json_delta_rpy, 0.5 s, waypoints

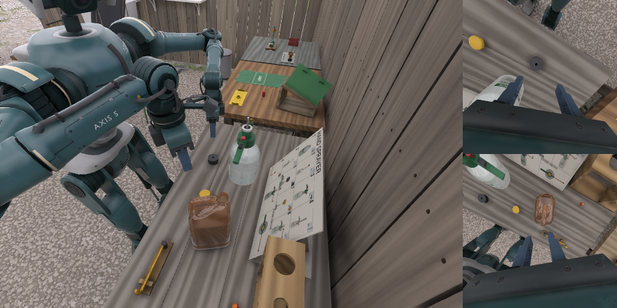R 402 -198 362, 10 9 -99, 64 -77 -1, 31. L 347 181 173, -1 0 -100, -27 96 0, 66. Base. Camera 594 -553 746, -16 72 -68, 97 25 3

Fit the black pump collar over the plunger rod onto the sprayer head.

{"right": {"position": {"x": -35.3, "y": -115.7, "z": -15.3}, "rotation": {"roll": -4.4, "pitch": 5.5, "yaw": -0.2}}, "left": {"position": {"x": -1.3, "y": -14.4, "z": -84.5}, "rotation": {"roll": 0.2, "pitch": 0.1, "yaw": 52.9}}, "base": {"forward": 0.1, "left": 0.1, "turn_left": 0.0}}
